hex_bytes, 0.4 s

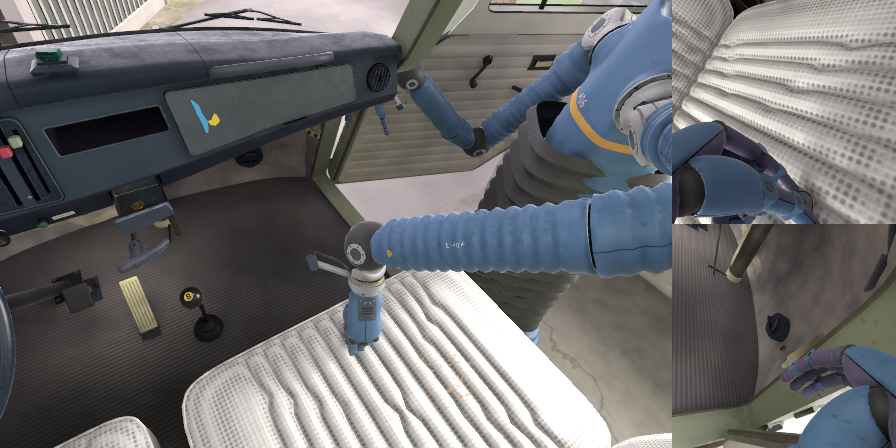R 182 759 1146, 0 100 0, -97 0 25, 116, tips 15 -27 139, 23 111 142, 6 111 142, -11 111 137. L 94 732 359, -3 97 24, -12 -24 96, 8, tips 17 -25 144, 15 -62 142, 6 -34 82, -9 -32 71. Camera 752, 7 74 67, 100 -9 0

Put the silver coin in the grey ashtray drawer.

7FD80080080080080100080080080080080080080080080080080080080487A822800800801EC0800800800800800800800800800800800800
